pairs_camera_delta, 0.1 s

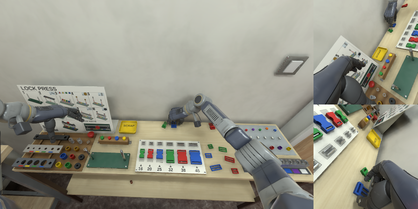R 106 115 807, 0 58 81, -100 -4 3, 24, tips 15 20 125, 15 74 125, 7 44 74, -10 40 66, -22 39 59. L -348 95 526, 0 71 70, -54 59 -60, 96, tips 15 12 123, 21 -106 124, 4 -106 125, -13 -107 122, -28 -104 102. Base. Camera 1481, 0 -71 -70

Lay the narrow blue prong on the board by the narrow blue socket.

R: position x=-1 y=+7 z=+7 grip=+1 thumb thumb_x=+0 thumb_y=-1 thumb_z=+0 index index_x=+0 index_y=+0 index_z=+0 middle middle_x=+0 middle_y=+0 middle_z=+0 ring ring_x=+0 ring_y=+0 ring_z=+0 little little_x=+0 little_y=+0 little_z=+0 | L: position x=+0 y=+0 z=+0 | base forward=+0 left=+0 turn_left=+0.0
